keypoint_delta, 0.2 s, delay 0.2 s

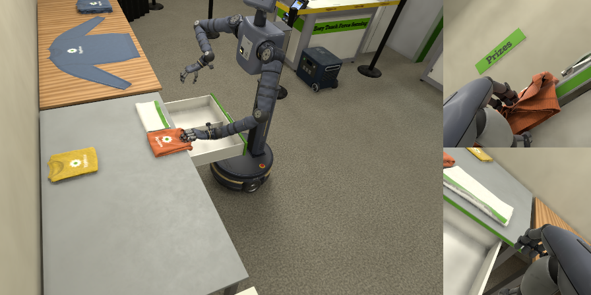R -137 1109 1777, -23 97 -10, -89 -25 -39, 65, tips 15 7 125, 21 87 125, 4 87 125, -13 87 122, -28 89 109. L -125 1238 1322, -79 51 -34, 46 86 20, 48, tips 16 -19 124, 21 -80 125, 4 -86 125, -12 -79 122, -27 -76 109. Base. Camera 2026, 6 69 72, 100 -8 0

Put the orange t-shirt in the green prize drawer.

R500500500504501501496499498t500500500i500500500m500499500r500500500l500499500 L500501500490479495513523505t501479495i500514498m500506499r500503500l500497500
